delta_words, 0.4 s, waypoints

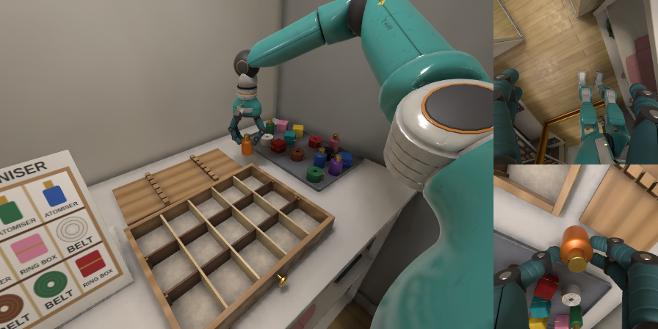R -6 366 651, -2 100 1, -95 -2 32, 32, tips 0 -26 145, 12 24 146, -12 23 146. L -142 266 -283, 0 100 0, -17 0 99, 126, tips 0 75 145, 12 -74 147, -12 -74 147. Base. Camera 1323, -1 58 81, 100 2 0

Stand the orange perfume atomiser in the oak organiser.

R left 116 near 96 tipaway 0 close 15t500509497i500492498m500491497 L up 1 tipaway 0
